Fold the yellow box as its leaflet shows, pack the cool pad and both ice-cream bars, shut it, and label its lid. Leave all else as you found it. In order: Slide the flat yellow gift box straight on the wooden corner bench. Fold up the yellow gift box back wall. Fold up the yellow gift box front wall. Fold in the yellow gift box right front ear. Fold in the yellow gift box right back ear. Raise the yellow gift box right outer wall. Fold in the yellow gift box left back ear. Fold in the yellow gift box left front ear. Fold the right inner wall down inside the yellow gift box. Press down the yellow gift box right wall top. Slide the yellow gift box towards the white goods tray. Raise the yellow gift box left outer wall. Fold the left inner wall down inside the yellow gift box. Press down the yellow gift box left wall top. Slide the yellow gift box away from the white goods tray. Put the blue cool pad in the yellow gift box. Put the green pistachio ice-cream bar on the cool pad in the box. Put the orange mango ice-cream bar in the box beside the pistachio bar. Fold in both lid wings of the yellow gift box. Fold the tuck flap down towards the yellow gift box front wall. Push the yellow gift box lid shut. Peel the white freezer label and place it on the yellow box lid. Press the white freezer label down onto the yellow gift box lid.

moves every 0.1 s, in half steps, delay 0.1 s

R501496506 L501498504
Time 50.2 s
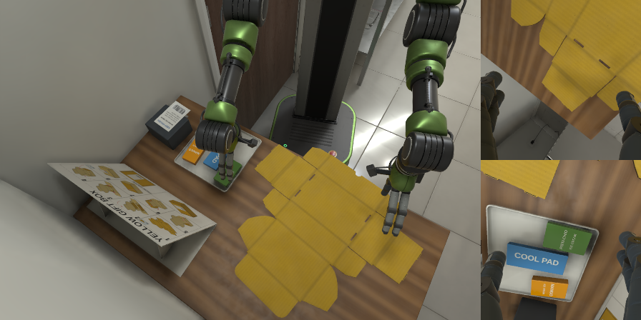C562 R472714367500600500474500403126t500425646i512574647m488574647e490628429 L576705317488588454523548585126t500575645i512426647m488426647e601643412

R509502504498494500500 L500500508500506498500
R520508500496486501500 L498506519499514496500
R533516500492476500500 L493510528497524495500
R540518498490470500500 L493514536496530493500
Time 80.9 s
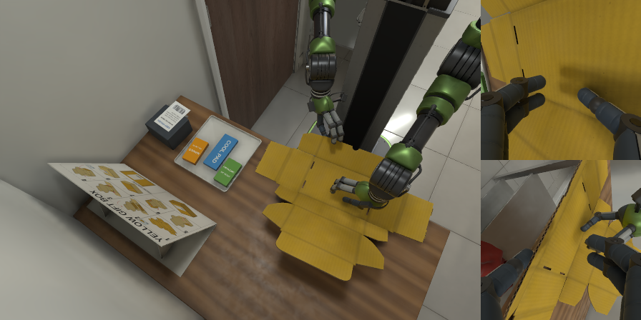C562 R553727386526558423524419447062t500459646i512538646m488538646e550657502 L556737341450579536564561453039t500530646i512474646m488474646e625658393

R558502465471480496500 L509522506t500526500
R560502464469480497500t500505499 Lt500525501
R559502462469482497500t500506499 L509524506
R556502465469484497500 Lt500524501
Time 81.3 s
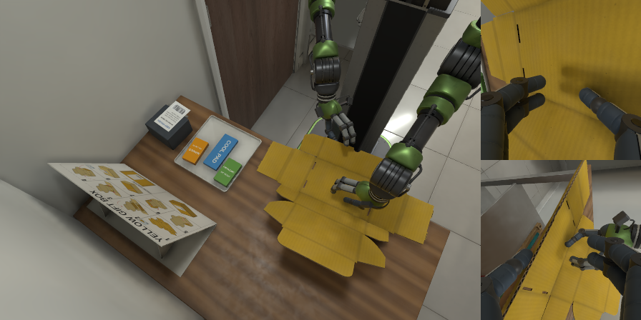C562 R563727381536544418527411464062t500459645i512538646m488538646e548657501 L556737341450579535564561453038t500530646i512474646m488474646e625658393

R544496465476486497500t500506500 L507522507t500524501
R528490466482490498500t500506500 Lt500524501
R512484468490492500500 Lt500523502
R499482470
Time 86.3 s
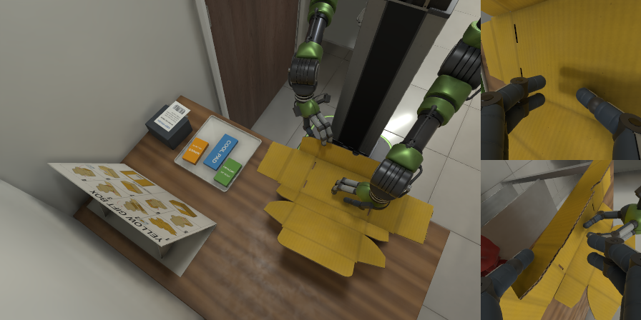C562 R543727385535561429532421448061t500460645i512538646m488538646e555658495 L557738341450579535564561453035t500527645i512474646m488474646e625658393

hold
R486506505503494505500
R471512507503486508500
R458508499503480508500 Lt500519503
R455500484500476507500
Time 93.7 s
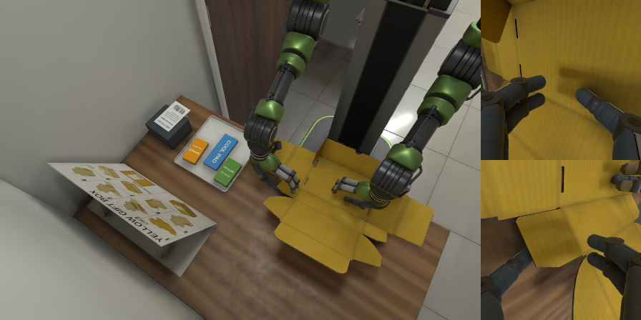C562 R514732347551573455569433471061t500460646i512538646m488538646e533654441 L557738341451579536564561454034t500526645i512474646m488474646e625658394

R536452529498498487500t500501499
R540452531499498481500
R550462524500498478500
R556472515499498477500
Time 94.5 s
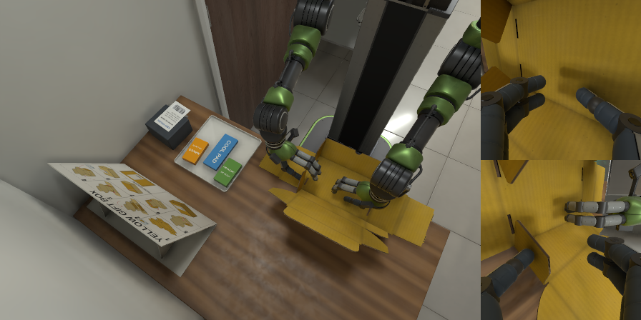C562 R531723351566560455553420473060t500461645i512538646m488538646e537657449 L557738342451579536564561453035t500526645i512474646m488474646e625658394

R550524459497498488500
R540530451497498492500
R526530453
R517526464499500498500
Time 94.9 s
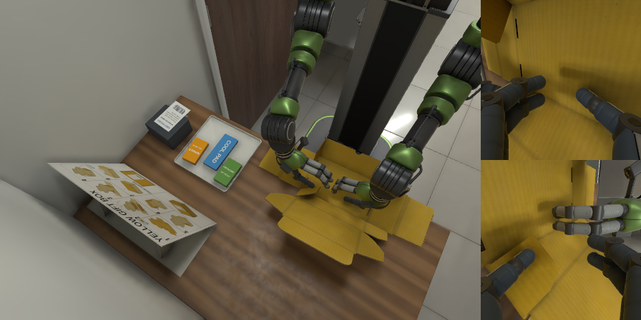C562 R538727344570555454549417475060t500461645i512538646m488538646e536655442 L557738342451579536564561453035t500526645i512474646m488474646e625658394

R508518480
Lt500525502
Rt500499501
R501500497
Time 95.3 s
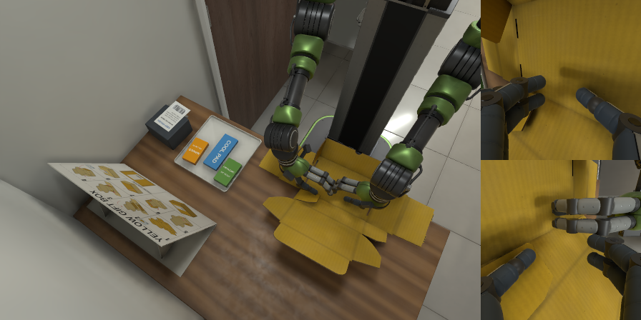C562 R539729342570555454549416475059t500462645i512538646m488538646e536654439 L557738342451579536564561453035t500526646i512474646m488474646e625658394

hold
Rt500499500
R500500500t500499500
R496496505
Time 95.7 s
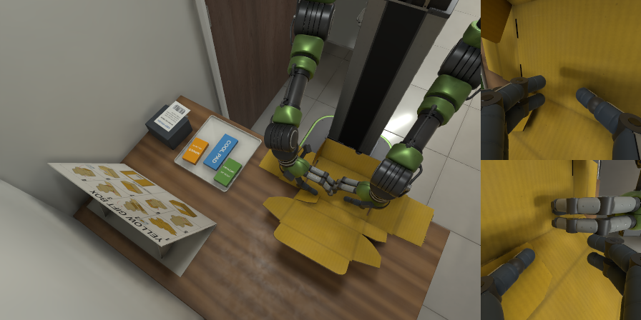C562 R539729342570555454549416475060t500461646i512538646m488538646e536654439 L557738342451579536564561453035t500526645i512474646m488474646e625658394

R488484518501500502500
R476472533
R456466542503500505500
R441468545502502506500
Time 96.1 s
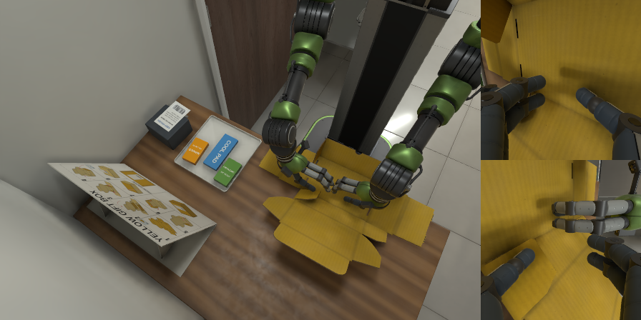C562 R536726346569556454550417475060t500460646i512538646m488538646e536656444 L557738342451579536564561453035t500526646i512474646m488474646e625658394

R431478544503504505500t500499499
R435490547503510505500 Lt500525502
R456500556501522502500t500500499
R481506568500534500500t500501500
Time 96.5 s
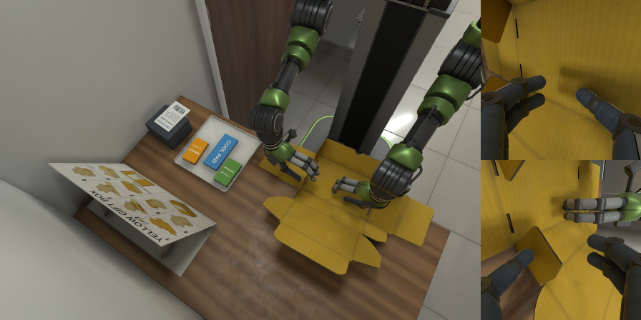C562 R525723354565559452551419471061t500460645i512538646m488538646e536658450 L557738342451579536564561454035t500526645i512474646m488474646e625658394

R500510582498544497500
R508510586498548497500
R514510588497550495500 Lt500526502
R515510586496550493500
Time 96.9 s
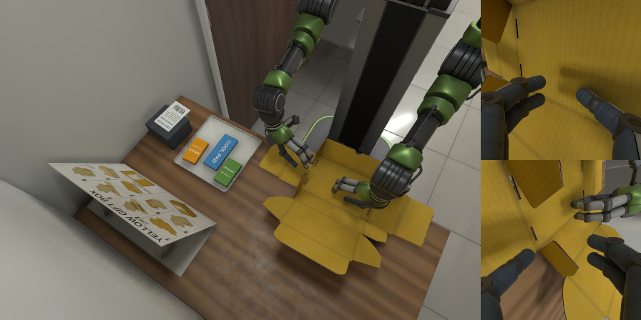C562 R525725367551557436540418460060t500461645i512538646m488538646e546661469 L557738342451579536564561453035t500527646i512474646m488474646e625658394

R517514585496550493500
R521516585496548493500
R525518582494548492500
R526518581494548492500
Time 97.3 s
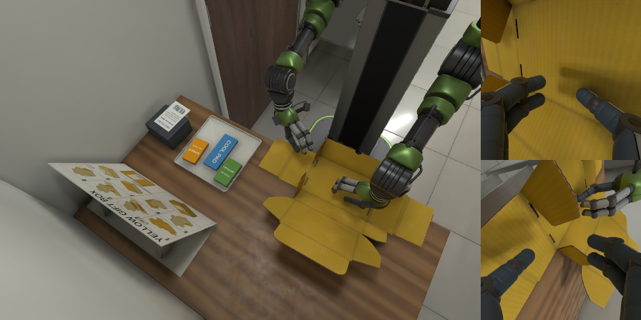C562 R528727381533553422525416452060t500461645i512538646m488538646e556660487 L557738342451579536564561453035t500527646i512474646m488474646e625658394

R525518572494544492500
R522514560496536493500
R514510539497524495500
hold
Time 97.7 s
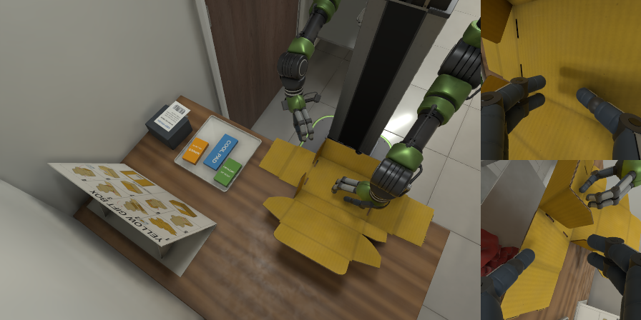C562 R531729392517550415510414451060t500461645i512538646m488538646e564656500 L557738342451579536564561453035t500527646i512474646m488474646e625658393

hold
hold
Lt500525502
hold
hold
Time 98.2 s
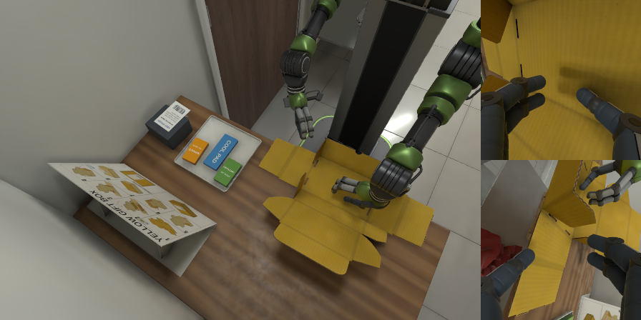C562 R531729393516550415509413451060t500461645i512538646m488538646e564655501 L557738342451579536564561453035t500527646i512474646m488474646e625658394

hold
hold
R499502496
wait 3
R499522503 Lt500524502
R498544504
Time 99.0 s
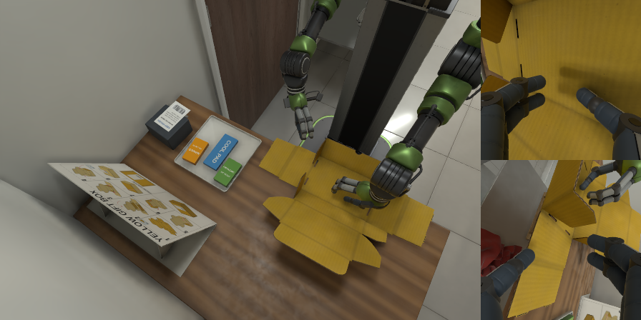C562 R531730392516550415509413451060t500461645i512538646m488538646e564656501 L557738342451579536564561453035t500527646i512474646m488474646e625658394

R494560499
R488560486
R482544466
R478524450
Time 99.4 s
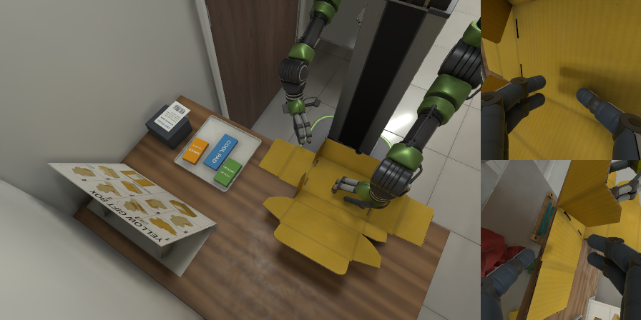C562 R530739391516550415509413451060t500461645i512538646m488538646e562657496 L557738342451579536564561453035t500527646i512474646m488474646e625658394

R480508449
R484496458
R488476475
R493456486500498500500
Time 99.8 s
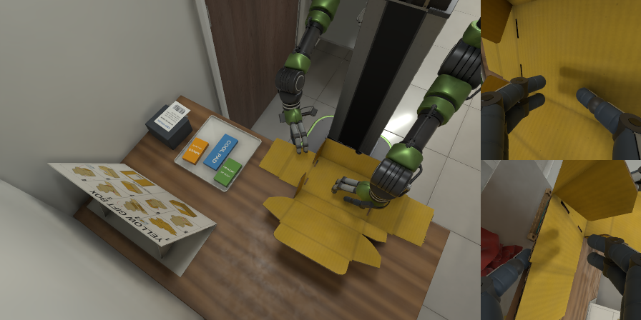C562 R527739384516550415509413451060t500461645i512538646m488538646e558659490 L557738342451579536564561453035t500527646i512474646m488474646e625658394

R492438488500492500500
R492430484500482500500
R493428476500472500500
R497430471500462500500
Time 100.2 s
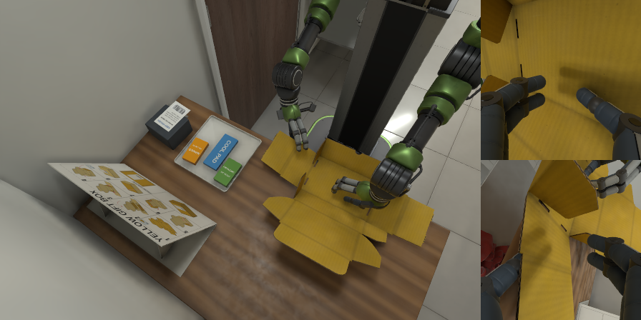C562 R526729382523550416513413452062t500459645i512538646m488538646e558659490 L557738342451579536564561453035t500527646i512474646m488474646e625658393

R504434471500456500500
R513436469500450500500
R524440471500450500500
R533444470500450500500t500503500
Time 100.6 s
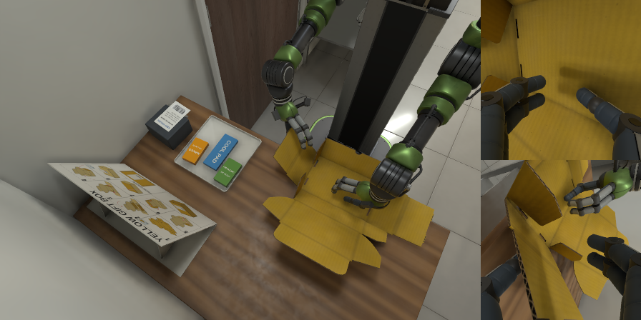C562 R528718378544550425525413457062t500459645i512538646m488538646e554660483 L557738342451579536564561453035t500527646i512474646m488474646e625658394

R544450468500450500500
R551456465500454500500
R557468463500464500500t500503500
R558480465500476500500
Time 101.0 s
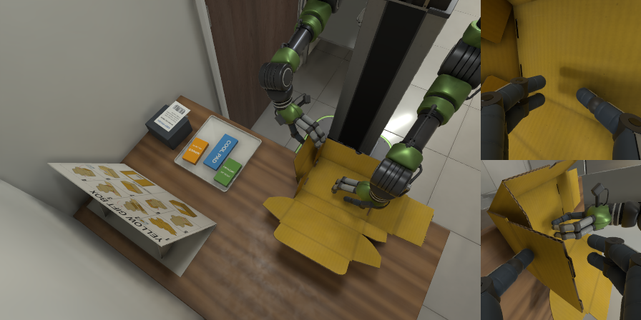C562 R536711373561550439536413465061t500460645i512538646m488538646e550661476 L557738342451579536564561453035t500527646i512474646m488474646e625658394

R549490472
R533496480
hold
R507500493
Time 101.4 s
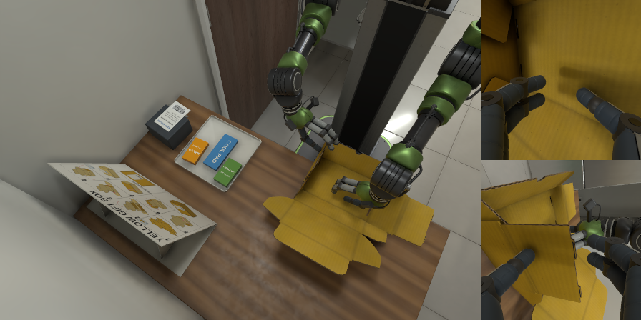C562 R543709369564550442538414467060t500461646i512538646m488538646e548661474 L557738342451579536564561453035t500527646i512474646m488474646e625658394

hold
Lt500523502
R497502499
R493502504503504501500
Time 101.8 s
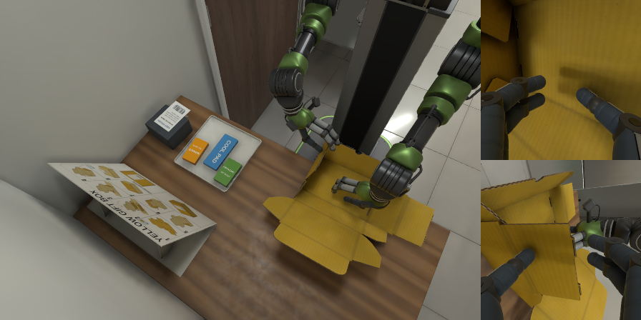C562 R543709369564550442538414467060t500461645i512538646m488538646e548661474 L557738342451579536564561453035t500527646i512474646m488474646e625658394

R475506520507512503500
R459510535509522506500 L502516503
R450516551512530507500 L502506503
R452524561513534508500t500499500 L502496503t500525501i500498500m500498500
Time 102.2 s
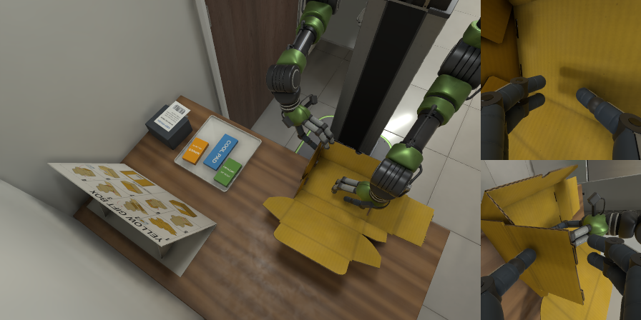C562 R537711374557554438536416460059t500462645i512538646m488538646e550661478 L557738342451579536564561453036t500527646i512474646m488474646e625658394

R466526567513534508500 L504480502t500525501
R482528570512534511500 L511466498499500503500t500525500i500497500m500497500
R509518564512528511500t500499500 L529460490
R537504550512522514500t500502500i500497500m500497500 L550456481499498506500t500507499i500497500m500497500
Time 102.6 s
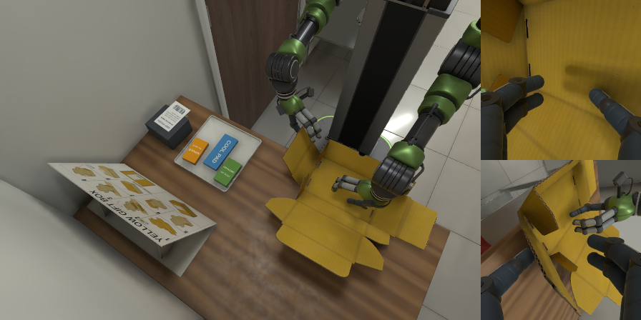C562 R532715384542562433532421447060t500461645i512538646m488538646e556660488 L558734341450579536564561454061t500550646i512472647m488472647e627659395

R566482516511504517500t500506500i500495500m500495500 L567456467498496508500t500481498i500505499m500505499
R584468477512488521500t500503500i500497500m500497500 L579460453498496511500t500467495i500511497m500511497
R582472432513476523500t500506499i500496499m500496499 L580470433497496509500t500500499i500495500m500495500
R571486398514470524500t500515497i500488498m500488498 L580478414495496511500t500504501i500488501m500488501
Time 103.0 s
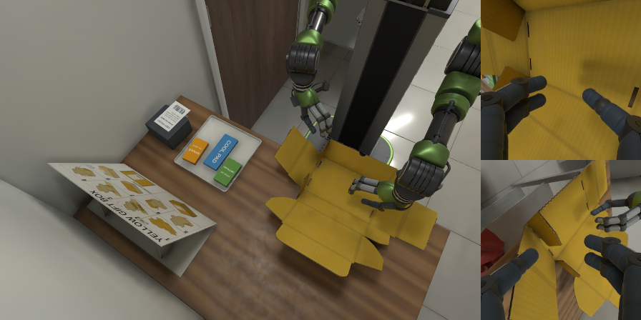C562 R544712383536570438541429443051t500466645i512534646m488534646e553659491 L570727334445577534561564454036t500530644i512477645m488477645e631660397

R557504377512466525500t500502500i500499500m500499500 L575484401494494509500
R545516370511466527500t500509498i500492499m500492499 L573490395494494509500
R534540375510464525500t500497501i500500501m500500501 L566500397493494507500t500501500i500496500m500496500
R523562388508464526500t500505500i500496500m500496500 L554508405493496507500
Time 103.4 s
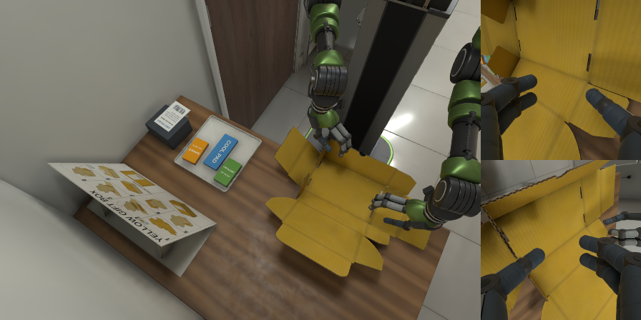C562 R552715363535579450561440448035t500475644i512527645m488527645e548661468 L581725317440574530559566454057t500538646i512464646m488464646e632658389

R514582399505466525500t500499502i500499501m500499501 L529528422493496504500
R505592412505468525500t500506499i500495499m500495499 L504544439495496503500
R502592436504476519500t500515495i500488497m500488497 L485550457
R500582461502484513500t500498501i500500501m500500501 L480542470
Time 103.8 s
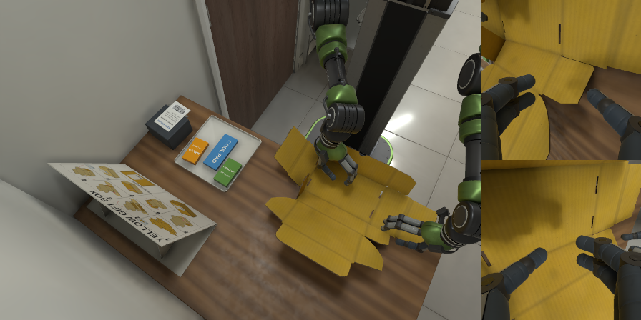C562 R554729347532586460577452459024t500480643i512522645m488522645e548658448 L584731305438573527558567454060t500539646i512463646m488463646e631655379

R499566484t500493502 L483526485
R498548497 L491512497497500499500
R499532503
R499522506i500501500m500501500
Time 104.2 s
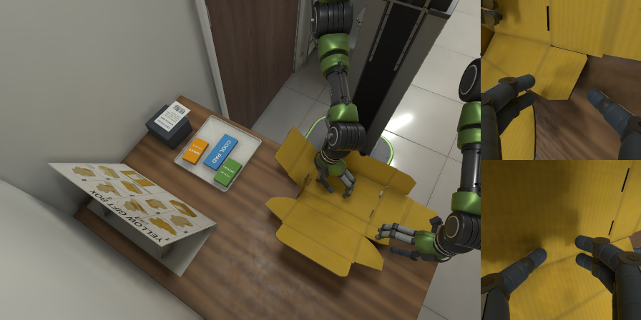C562 R553739344531587461580454462033t500475645i512525647m488525647e549656442 L582735303438574526558566453060t500539646i512463646m488463646e629653375

R499514503
Rt500497501
hold
Rt500494502
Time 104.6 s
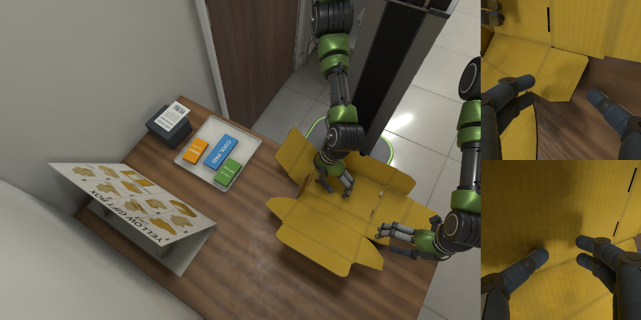C562 R553739345530587461580455462030t500478644i512525647m488525647e549656442 L582735303438574526558566453060t500539646i512463646m488463646e629653375

Rt500493503
Rt500492503
Rt500491503
Rt500490503
R502510503t500490503 L501500497
Rt500489504
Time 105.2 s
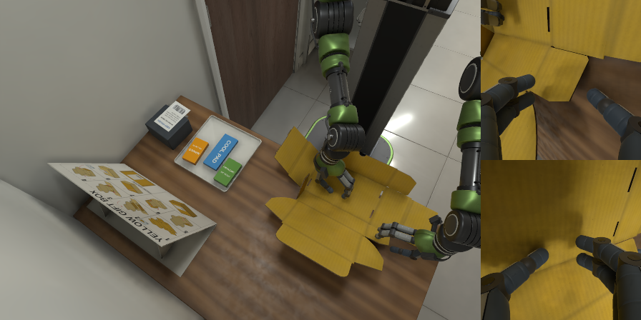C562 R553739345530587461580455461031t500477644i512525647m488525647e549656441 L582735303438574526558566453060t500539646i512463646m488463646e629653375

Rt500488504
hold
Rt500487503
hold
Rt500486503
Rt500485503 L490498507
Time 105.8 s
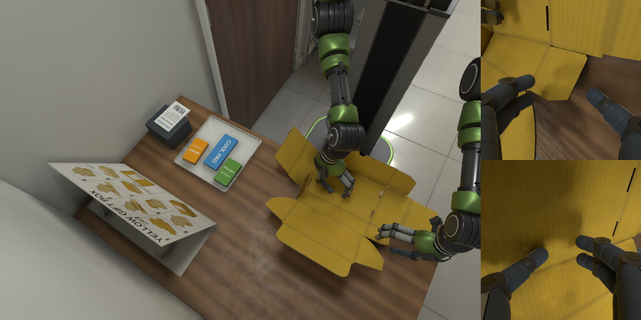C562 R553739345530587461580455461031t500477645i512525647m488525647e549656442 L582735303438574526558566453060t500539646i512463646m488463646e629653374

L476498514500502500500
Rt500484503 L464492525501504502500
L464484532499504503500
Rt500483502 L475472538503504505500
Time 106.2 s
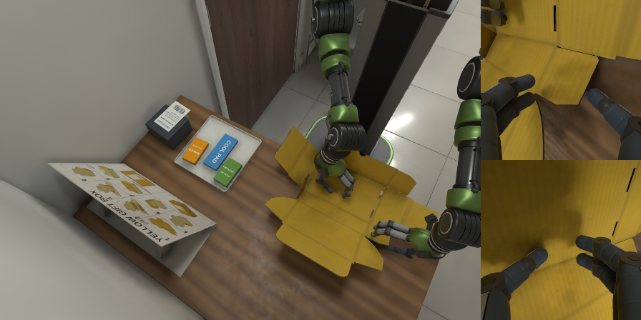C562 R553739344530587461580455461032t500476645i512525647m488525647e549656442 L578734306438573527557567452060t500539646i512463646m488463646e628654377

L495458539506504505500
Rt500483502 L509452545511504509500
Rt500483503 L509450549515502512500t500499500
Rt500483503 L499460556518502512500
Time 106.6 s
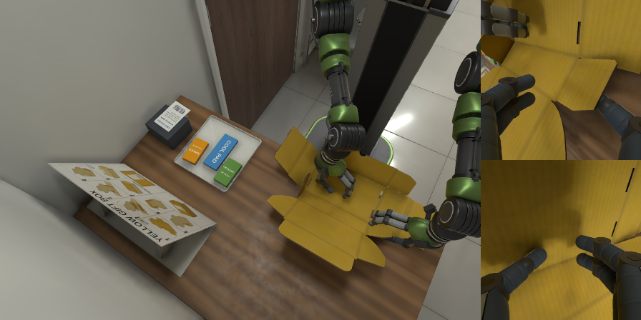C562 R554739344530587461580455461033t500475645i512525647m488525647e549656441 L578727313435569532554571454061t500540646i512463646m488463646e630656383

Rt500482503 L488470561520502511500
L477484562520502511500
L467496559517502510500t500497499
L457508551515502512500
